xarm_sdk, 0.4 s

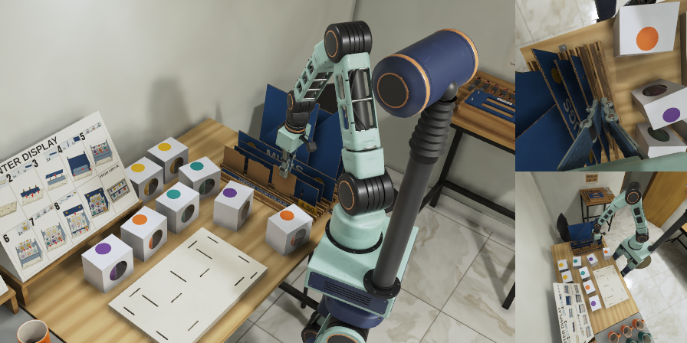R 323 -296 116, 7 -4 -100, 24 97 -3, 3. Base. Camera -108 1189 1388, 26 -72 -64, -91 -40 9
arm.set_servo_cartesian([323.4, -296.3, 115.6, -178.5, 4.4, 166.3])
arm.set_gripper_position(17)
base.move(0.0, 0.0, 0.0)

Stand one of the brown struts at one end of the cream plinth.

arm.set_servo_cartesian([333.5, -217.8, 170.2, -177.4, 3.8, 166.4])
arm.set_gripper_position(0)
